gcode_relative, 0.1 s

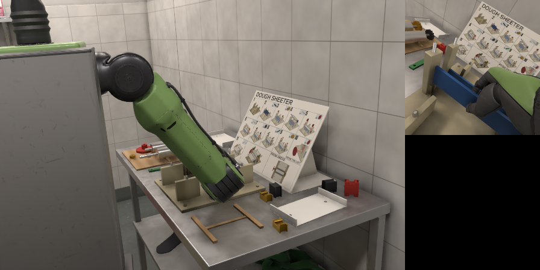R 414 -368 87, 12 2 -99, 37 -93 2, 2, tips 15 38 125, 21 56 125, 3 54 125, -13 51 122. Base. Camera -729 -159 533, 94 -19 -28, -22 -97 -6

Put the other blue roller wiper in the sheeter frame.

G91 G1 X0.4 Y-0.9 Z-0.1 A-0.3 B-0.1 C0.5 S0.3
